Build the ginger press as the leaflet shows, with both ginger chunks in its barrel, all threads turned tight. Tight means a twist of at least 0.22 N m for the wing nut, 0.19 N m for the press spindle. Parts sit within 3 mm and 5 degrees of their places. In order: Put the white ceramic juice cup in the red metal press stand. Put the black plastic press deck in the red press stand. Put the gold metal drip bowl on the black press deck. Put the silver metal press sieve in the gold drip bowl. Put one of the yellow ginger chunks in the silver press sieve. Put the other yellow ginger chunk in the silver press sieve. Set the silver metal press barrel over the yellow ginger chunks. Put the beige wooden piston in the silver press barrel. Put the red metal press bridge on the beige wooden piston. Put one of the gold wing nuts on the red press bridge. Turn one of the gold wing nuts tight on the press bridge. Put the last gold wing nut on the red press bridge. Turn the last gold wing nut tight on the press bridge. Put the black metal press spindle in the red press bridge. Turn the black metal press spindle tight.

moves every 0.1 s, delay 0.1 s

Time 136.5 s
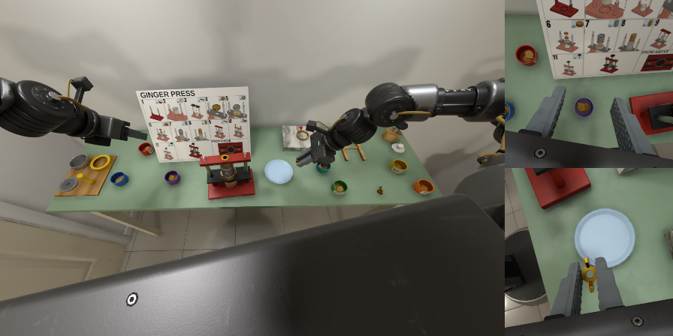C559 R540629334451587505509500600017e631549318 L413596336511585552598500479053e357520266

R451476493
R453473494500499501500
R455470494500498501500e455473523
R457467495500498500500
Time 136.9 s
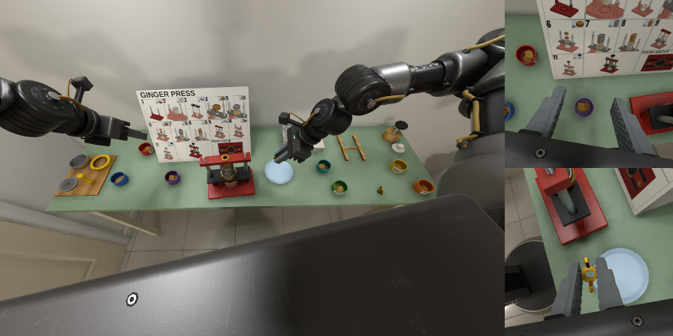C559 R519619332451587504507500600017e613542332 L413596336511585552598500479053e358520266

R458465495
R468473496500499500500
R485487498
hold
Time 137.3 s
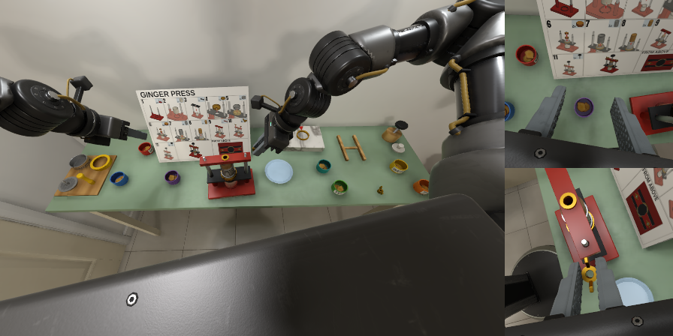C559 R502606330451587503505500600017e595529338 L413596336511585552598500479053e358520266

hold
hold
hold
hold
